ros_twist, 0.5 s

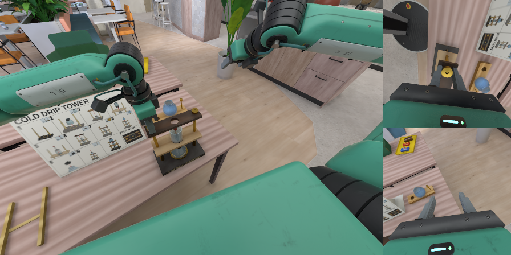R 538 -331 1147, 71 -4 -71, -6 -100 0, 60. L 440 15 1029, 1 1 -100, 98 20 1, 27. Base. Camera 127 -27 1361, 61 -21 -77, -33 -94 0

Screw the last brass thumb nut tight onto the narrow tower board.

right_twist: {linear: {x: 0.000, y: 0.000, z: 0.000}, angular: {x: 0.00, y: 0.00, z: 0.00}}
right_gripper: {position: 0.060}
left_twist: {linear: {x: -0.001, y: 0.000, z: 0.000}, angular: {x: 0.00, y: 0.00, z: 0.96}}
left_gripper: {position: 0.042}
cmd_vel: {linear: {x: 0.000, y: 0.000}, angular: {z: 0.000}}
